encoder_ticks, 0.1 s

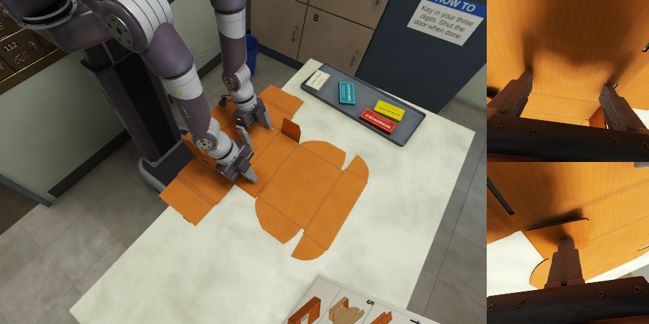R joints -7 79 22 67 -30 -21 43, 559 -89 831, 47 24 -85, 1 96 27, 0. L joints -22 72 29 73 27 -18 -6, 476 54 819, 38 0 -93, 1 100 0, 94. Torso joints 888. Base. Camera 758 -379 1519, -32 39 -86, 79 61 -1
1969,2947,2293,2813,1706,1812,2532,0,1798,2872,2383,2881,2355,1846,1981,94,888,0,0,2048

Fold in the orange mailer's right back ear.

1965,2969,2286,2794,1704,1815,2538,0,1800,2895,2377,2862,2354,1849,1979,94,887,0,0,2048
